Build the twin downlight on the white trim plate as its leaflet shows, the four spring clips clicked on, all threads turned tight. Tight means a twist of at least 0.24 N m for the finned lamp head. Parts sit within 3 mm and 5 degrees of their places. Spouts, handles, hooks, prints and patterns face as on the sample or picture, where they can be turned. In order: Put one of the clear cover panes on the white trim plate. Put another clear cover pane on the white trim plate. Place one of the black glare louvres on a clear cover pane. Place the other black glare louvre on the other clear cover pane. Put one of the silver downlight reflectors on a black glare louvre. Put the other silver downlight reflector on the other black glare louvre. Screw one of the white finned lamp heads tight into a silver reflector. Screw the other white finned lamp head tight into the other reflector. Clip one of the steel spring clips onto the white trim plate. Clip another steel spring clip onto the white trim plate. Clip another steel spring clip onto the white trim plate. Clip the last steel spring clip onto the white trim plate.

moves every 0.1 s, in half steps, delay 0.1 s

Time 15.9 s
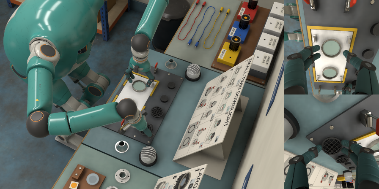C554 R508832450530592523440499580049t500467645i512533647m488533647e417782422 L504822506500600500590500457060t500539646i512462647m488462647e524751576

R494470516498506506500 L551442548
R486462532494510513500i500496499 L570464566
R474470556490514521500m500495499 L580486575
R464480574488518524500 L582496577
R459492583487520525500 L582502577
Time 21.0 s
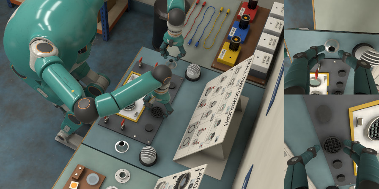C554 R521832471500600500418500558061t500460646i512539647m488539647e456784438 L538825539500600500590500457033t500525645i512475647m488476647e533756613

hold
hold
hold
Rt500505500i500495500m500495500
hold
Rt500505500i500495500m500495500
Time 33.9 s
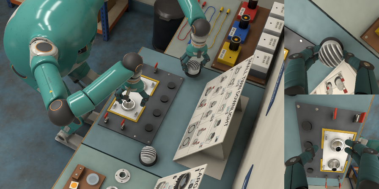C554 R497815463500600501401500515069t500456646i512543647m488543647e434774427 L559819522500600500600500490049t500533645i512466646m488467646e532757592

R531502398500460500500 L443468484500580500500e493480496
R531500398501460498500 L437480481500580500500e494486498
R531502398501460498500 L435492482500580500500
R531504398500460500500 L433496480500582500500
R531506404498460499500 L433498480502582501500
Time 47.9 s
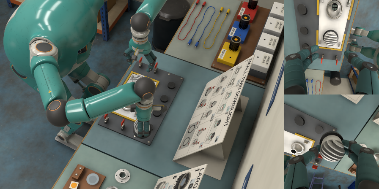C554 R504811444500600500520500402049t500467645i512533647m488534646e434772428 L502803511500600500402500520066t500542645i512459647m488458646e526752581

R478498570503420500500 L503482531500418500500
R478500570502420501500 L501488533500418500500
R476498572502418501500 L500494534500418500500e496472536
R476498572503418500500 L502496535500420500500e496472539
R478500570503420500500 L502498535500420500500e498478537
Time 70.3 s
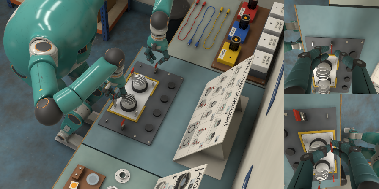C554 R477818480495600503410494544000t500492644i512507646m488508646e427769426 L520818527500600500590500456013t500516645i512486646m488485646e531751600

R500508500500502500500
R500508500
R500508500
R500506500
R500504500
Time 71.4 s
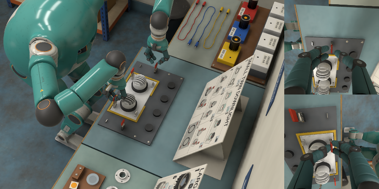C554 R477822480495600503411494545000t500492644i512507646m488508646e427771426 L520818527500600500590500456013t500516645i512486646m488485646e531751600

R500516500
R500518500
R500522500
hold
hold
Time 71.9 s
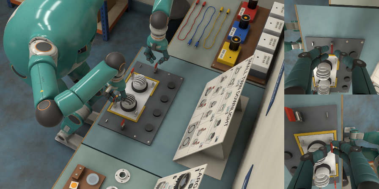C554 R477823480496600503411495545000t500492644i512507645m488508646e427771426 L520818527500600500590500456013t500516645i512486646m488485646e531751600

R500512500 L501512498
R500506500 L500524497
R500500500 L501528498
R500494500 L501526498e501504496
R500494500 L501516498
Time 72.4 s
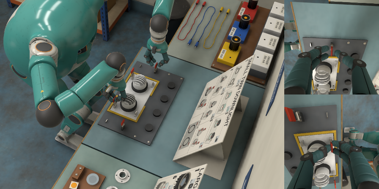C554 R477823480495600503411494544000t500492644i512507646m488508646e427771426 L520824526500600500590501456013t500516645i512486646m488485646e531753599

hold
hold
R501496498
Rt500519489i500483492m500484492 Lt500497500i500504500m500504500
R500500500t500507497i500494498m500494498 Lt500496500i500505500
R500504500t500499500i500501500m500501500 Li500505500m500505500
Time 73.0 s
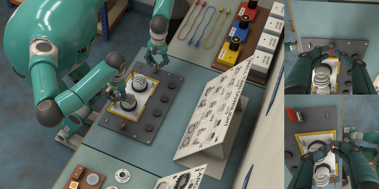C554 R477822480495600503411494545000t500492644i512508646m488508646e427771426 L520824526500600500590500456010t500514645i512487647m488486646e531753599

Rt500498500i500502500m500502500 Lt500496500i500505500m500505500
Rt500497500i500503500m500503500 Lt500496500i500505500m500505500
Rt500497500 Lt500496500i500505500m500505500
R500498500m500502500 Lt500496498i500504498m500504498
R500486500i500503500m500502500 Lt500485492i500512494m500511494
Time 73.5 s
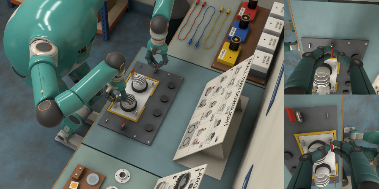C554 R477823480495600503411494545007t500488644i512511646m488512646e427771426 L520824526500600500590500456002t500511646i512492647m488491647e531753599

R501470498t500498501m500502500 L500500500t500475485i500519489m500519490
R505466488t500498501i500503500m500502500 L500492500t500473483i500521488m500520489
R508470472498498499500t500498501 L498482499t500474484m500521489
R518480442498498496500t500498500 L500466494
R527488415498498496500 L497456485i500521489
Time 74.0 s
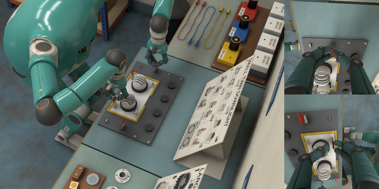C554 R478816475496600502410495544012t500485645i512515647m488514646e424769426 L520821526500600500590501456000t500509644i512493646m488493646e531751599

R532500406498498496500t500499500e468500494 L492462460500500503500
R529510409498498496500 L487476437502498504500
R520518436 L485494425503498505500
R511520465497500497500 L485504425
R504514485 L490514447500500503500
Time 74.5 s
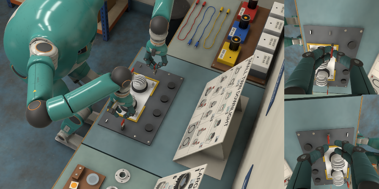C554 R486818454499600501410499543013t500484645i512515647m488514646e419771424 L517815510496600502590504457000t500509644i512493646m488493646e527752583

L495516475502498501500
L499512492
L500504497
hold
hold
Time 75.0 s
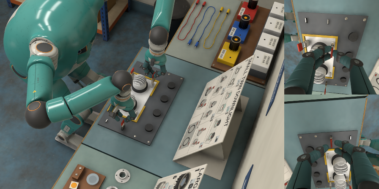C554 R486818453500600500410500543013t500484645i512515647m488514646e418771424 L516817506496600503591505458000t500509644i512493646m488493646e526753579

L500502500
L500506500500496500500
L498508499
L498508499
L500508500
L500508500
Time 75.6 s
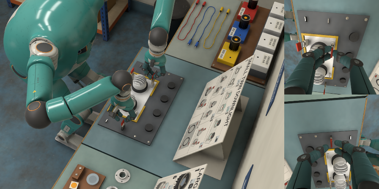C554 R486818453500600500410500543013t500484645i512515647m488514646e418771424 L516819506496600503591505460000t500509644i512493646m488493646e526754579

L500508500
L500506500
L500504500
hold
hold
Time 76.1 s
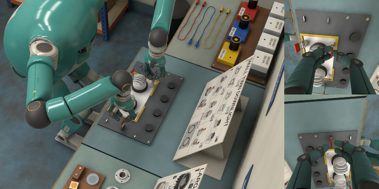C554 R486818453500600500410500543013t500484645i512515647m488514646e418771424 L516820506496600503591505459000t500509644i512493646m488493646e527755579

hold
L500506500
L500512500
L500516500
L500516500e500500497
L500520500
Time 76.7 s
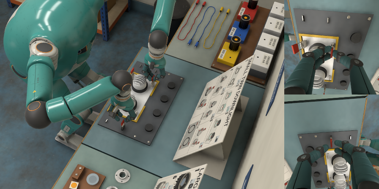C554 R486818453500600500410500543013t500484645i512515647m488514646e418771424 L516822506496600502591505460000t500508644i512493646m488493646e527755579

L500524500
L500524500
hold
hold
R504512498500498500500 L500514500
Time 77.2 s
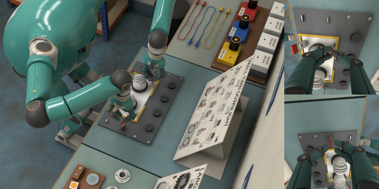C554 R486818453500600500410500543013t500484645i512515647m488514646e418771424 L516823506496600502591505460000t500508644i512493646m488493646e527755579

R505524497500496500500 L500506500
R503530497 L500500500
R500526497 L500494500
R500516500 L500494500
L500494500
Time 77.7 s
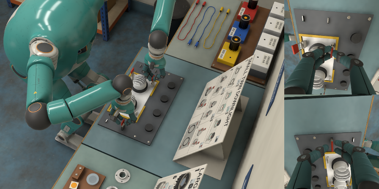C554 R487824453500600500409500541013t500484645i512515647m488514646e418772424 L516822506495600503591505459000t500508644i512493646m488492646e527755579

hold
hold
Rt500504500i500496500m500496500 L501500498t500481490i500517492m500516493
Ri500495500m500495500 L501502498t500493497i500506498m500506498
Rt500505500i500495500 L500502500t500501500i500499500m500499500
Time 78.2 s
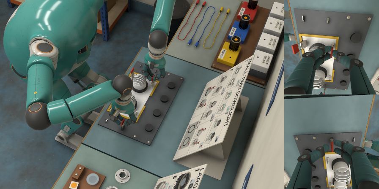C554 R487824453500600500409500541008t500487645i512512647m488512647e418772424 L516822506495600503591505460000t500509644i512493647m488492646e527755579

Rt500504500i500495500m500495500 Lt500502500i500498500m500498500
Rt500504500i500495500m500495500 Lt500503499i500497499m500497499
R500498500t500499500i500498500m500495500 L500498500t500503499i500497499m500497499
R500492500t500510495i500493496m500493496 L500488500
R500482500t500521488i500485492m500486492 L500472500t500501501i500496501m500497501
